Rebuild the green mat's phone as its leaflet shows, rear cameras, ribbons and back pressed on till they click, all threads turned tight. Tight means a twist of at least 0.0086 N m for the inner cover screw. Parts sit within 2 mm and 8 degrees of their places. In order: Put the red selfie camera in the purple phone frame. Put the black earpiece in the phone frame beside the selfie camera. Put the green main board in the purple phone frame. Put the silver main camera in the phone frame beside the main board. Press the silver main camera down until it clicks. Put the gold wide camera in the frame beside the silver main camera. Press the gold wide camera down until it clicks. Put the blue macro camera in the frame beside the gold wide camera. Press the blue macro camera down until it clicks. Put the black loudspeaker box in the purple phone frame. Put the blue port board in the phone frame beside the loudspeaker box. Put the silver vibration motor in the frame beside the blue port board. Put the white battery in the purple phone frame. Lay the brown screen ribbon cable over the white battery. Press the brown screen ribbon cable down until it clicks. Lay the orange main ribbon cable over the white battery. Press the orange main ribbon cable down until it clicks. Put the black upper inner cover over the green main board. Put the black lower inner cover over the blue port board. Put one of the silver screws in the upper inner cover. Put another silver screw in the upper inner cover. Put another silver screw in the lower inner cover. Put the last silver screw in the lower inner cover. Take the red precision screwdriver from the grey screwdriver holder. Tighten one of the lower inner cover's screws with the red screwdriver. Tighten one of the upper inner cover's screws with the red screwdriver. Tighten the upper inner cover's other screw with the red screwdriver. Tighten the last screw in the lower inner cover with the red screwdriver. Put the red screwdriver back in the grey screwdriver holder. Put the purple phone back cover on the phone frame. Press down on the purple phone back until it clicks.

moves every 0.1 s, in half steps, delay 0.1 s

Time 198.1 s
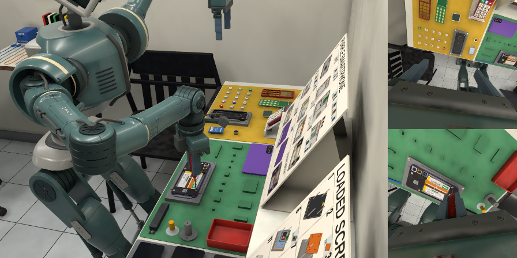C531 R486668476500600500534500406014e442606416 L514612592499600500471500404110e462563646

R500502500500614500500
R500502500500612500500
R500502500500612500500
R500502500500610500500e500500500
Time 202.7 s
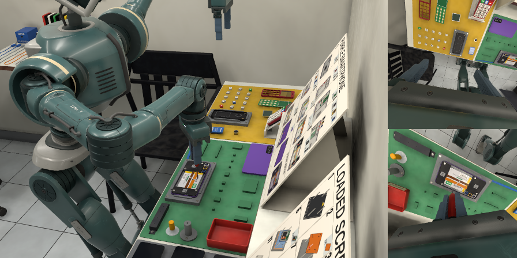C531 R487665486500600500456500590014e449607422 L514612592499600500471500404110e462563646

R504500530500398500500
R503498528500398500500
R502500527500396500500e518490519
R504500526500396500500
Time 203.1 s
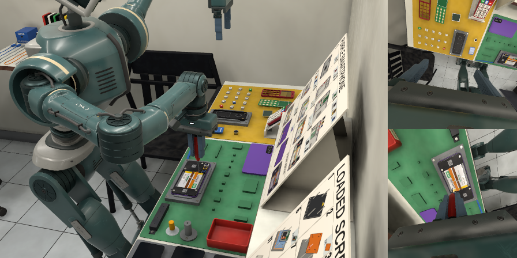C531 R488665492500600500406500535014e454607426 L514612592499600500471500404110e462563646

R504498523500396500500
R503498521500396500500
R502500522500396500500
R502500522500396500500
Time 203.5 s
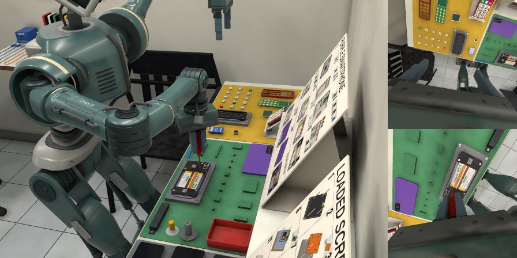C531 R489665497500600499408500460014e457606430 L514612592499600500471500404110e462563646

R503500521500396500500
R502500520501396502500
R503500517501396502500
R502500515500396500500
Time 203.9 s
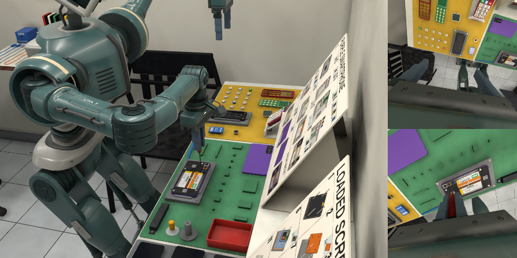C531 R490665501500600499462500407014e460606433 L514612592499600500471500404110e462563646

R503500512500396500500
R503500512500396500500e508492509
R501500513500396500500
R501502513500400500500 L500500500
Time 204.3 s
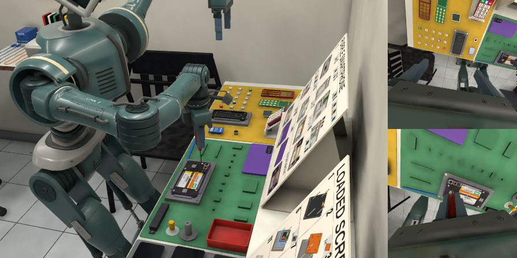C531 R490665504500600500537500407014e462606436 L514612592499600500471500404110e462563646

R502506511500422500500
R502508511500448500500
R500506507500474500500
R499502503500490500500
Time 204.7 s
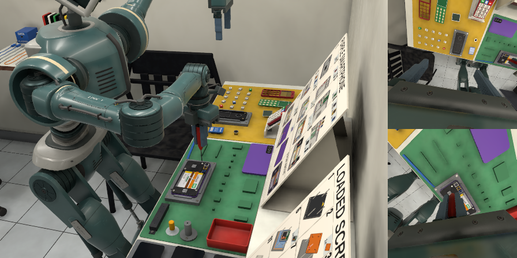C531 R491666507500600500582500442014e463606438 L514612592499600500471500404110e462563646

hold
hold
hold
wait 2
R502504499
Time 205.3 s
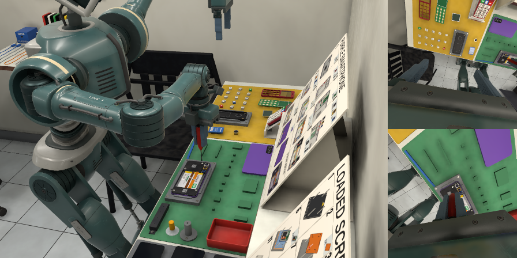C531 R491666507500600500584500446014e463606438 L514612592499600500471500404110e462563646

R502508499
R502510499
R500508500500506500500
R500504500500544500500
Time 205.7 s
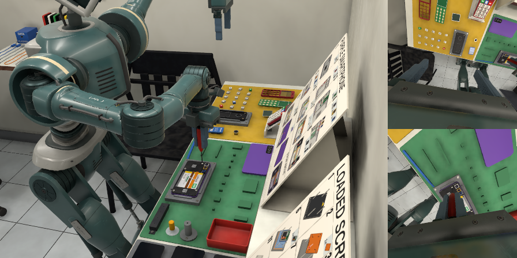C531 R491668507500600500584500445014e463607438 L514612592499600500471500404110e462563646

R500502500500588500500
R500502500500610500500
R500502500500612500500
R500502500500612500500
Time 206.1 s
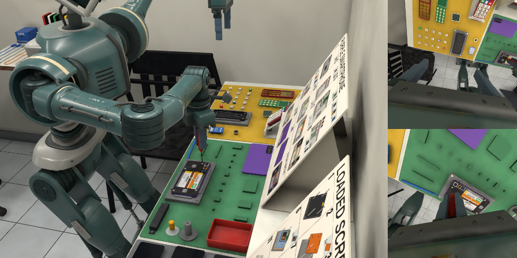C531 R491668507500600500535500406014e463607438 L514612592499600500471500404110e462563646

R500502500500612500500
R500502500500612500500
R500502500500612500500e500500500
R500502500502612499500
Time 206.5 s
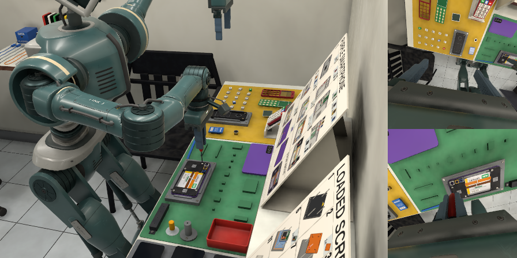C531 R491668507500600500455500411014e463609438 L514612592499600500471500404110e462563646

R500502500502612499500
R500502500500612500500
R500502500501614502500
R500502500500614500500
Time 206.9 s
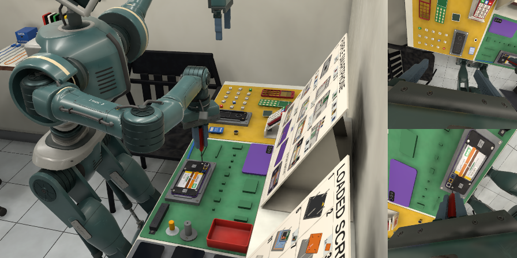C531 R491668507500600500404500473014e463609438 L514612592499600500471500404110e462563646

R500502500500612500500
R500502500500612500500e501498502
R500502500500614500500
R500502500500612500500
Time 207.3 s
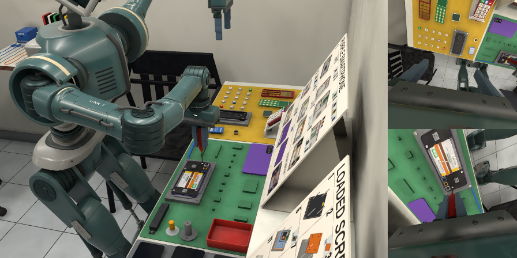C531 R491668507500600500415500552014e463610438 L514612592499600500471500404110e462563646

R500502500500614500500
R500502500500612500500
R500502500500612500500
R500502500500612500500
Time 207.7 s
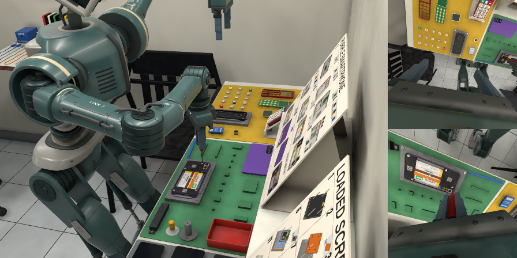C531 R491668507500600500481500598014e463611438 L514612592499600500471500404110e462563646

R500502500500614500500
R500502500500612500500
R500502500500612500500
R500502500500614500500
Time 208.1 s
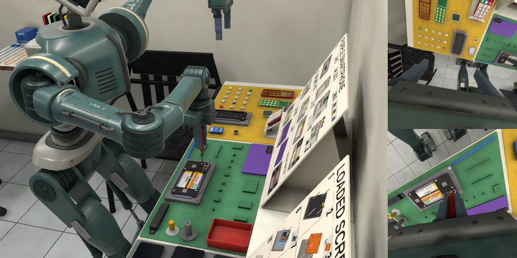C531 R491668507500600500560500580014e463613438 L514612592499600500471500404110e462563646

R500502500500614500500
R500502500500614500500
R500502500500604500500e499502498
R500502500500566500500
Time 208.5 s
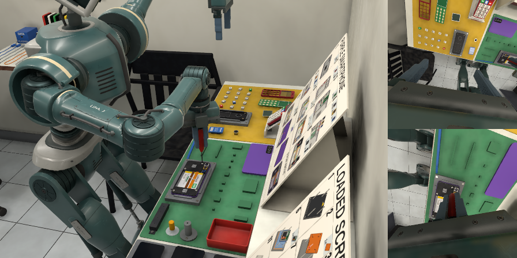C531 R491668507500600500599500510014e462615438 L514612592499600500471500404110e462563646

R500502500500524500500
hold
hold
hold
R500496500
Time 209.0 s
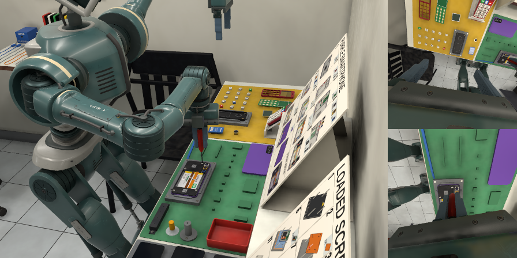C531 R491668507500600500599500490014e463615438 L514612592499600500471500404110e462563646

R500492500500492500500
R500492500500454500500
R500496500500412500500
R500498500500390500500
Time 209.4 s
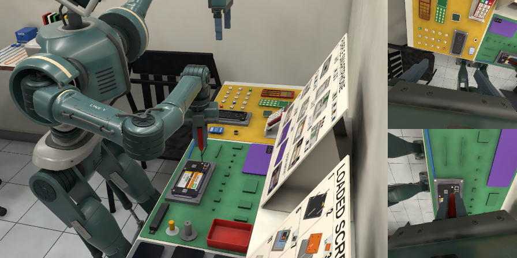C531 R491667507500600500600500503014e463614438 L514612592499600500471500404110e462563646

R500500500500386500500
R500500500500386500500
R500500500500386500500
R502500499500386500500
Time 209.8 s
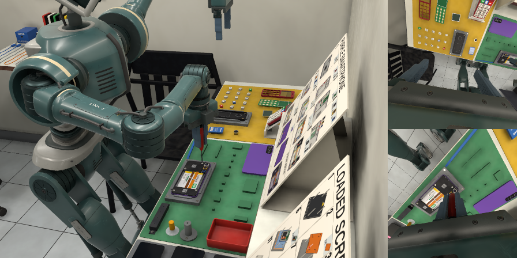C531 R491667507500600500566500575014e463613438 L514612592499600500471500404110e462563646

R500500500500386500500
R500500500500386500500
R500500500500386500500
R500500500500388500500
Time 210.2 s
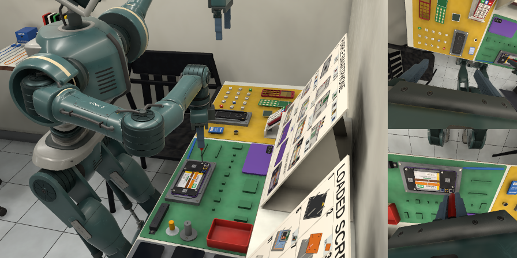C531 R491667507500600500487500599014e463612438 L514612592499600500471500404110e462563646

R500500500500388500500
R500500500500386500500
R500500500500386500500
R500498500500386500500
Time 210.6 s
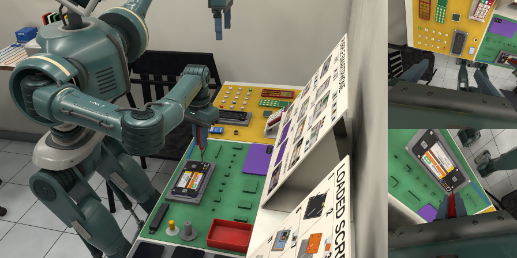C531 R491667507500600500418500558014e463611438 L514612592499600500471500404110e462563646

R500498500500386500500
R500500500500386500500
R500500500500386500500
R500500500500386500500
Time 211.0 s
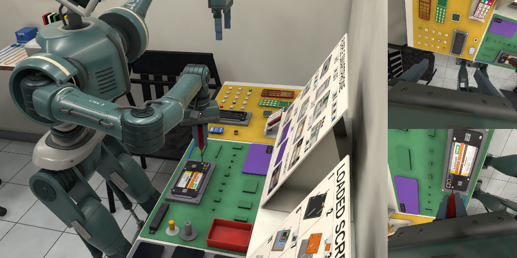C531 R491667507500600500402500478014e463610438 L514612592499600500471500404110e462563646

R500500500500386500500
R500500500500386500500
R500500500500386500500
R500500500500386500500e502488503
